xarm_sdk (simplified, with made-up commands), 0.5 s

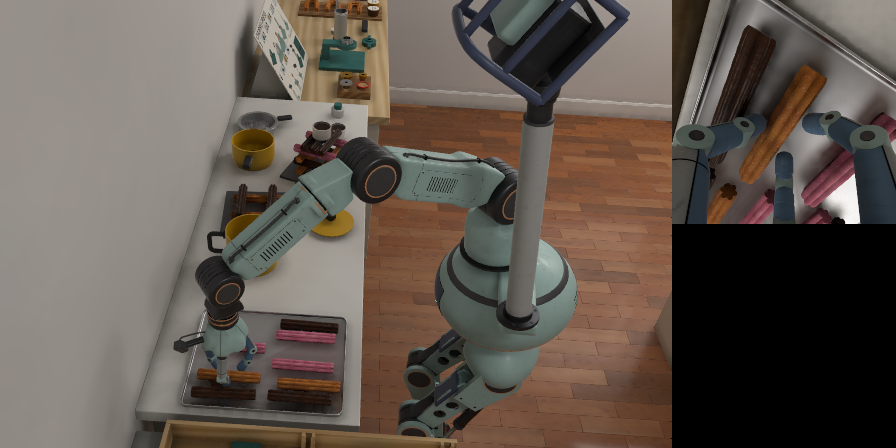R 481 419 874, -1 0 -100, 13 -99 0, 38, tips 0 -27 146, 24 14 147, -23 14 146. Base. Camera 134 1317 2036, 12 -77 -63, -98 -19 5
arm.set_servo_cartesian([481.1, 419.3, 873.8, -179.8, 0.8, 7.6])
arm.set_gripper_position(228)
arm.move_thumb(0.0, -27.0, 146.4)
arm.move_index(23.8, 13.6, 146.6)
arm.move_middle(-23.0, 13.6, 146.4)
base.move(0.0, 0.0, 0.0)

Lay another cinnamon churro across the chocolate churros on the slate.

arm.set_servo_cartesian([481.2, 419.5, 874.0, -179.7, 0.7, 7.7])
arm.set_gripper_position(94)
arm.move_thumb(0.0, -24.5, 146.8)
arm.move_index(16.8, 9.7, 146.8)
arm.move_middle(-16.0, 9.3, 146.7)
base.move(-0.1, -0.1, 0.0)
